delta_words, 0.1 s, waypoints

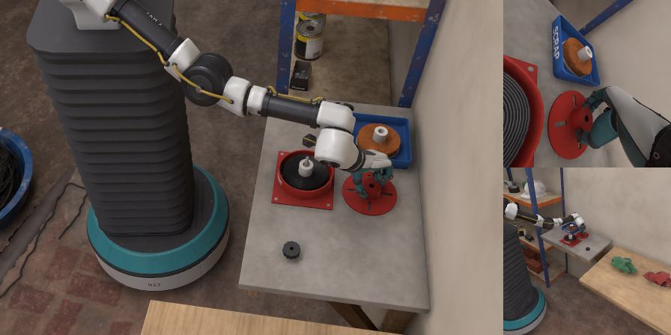R 306 996 774, 28 93 -22, 73 -6 68, 42, tips 15 17 124, 24 74 125, 6 73 125, -10 41 65, -22 39 59. Base. Camera 1884, 1 77 64, 100 -1 0

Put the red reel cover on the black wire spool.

R up 2 ccw 1 close 17t504539487i498481495m499484494r500500496l501501496 B500500500
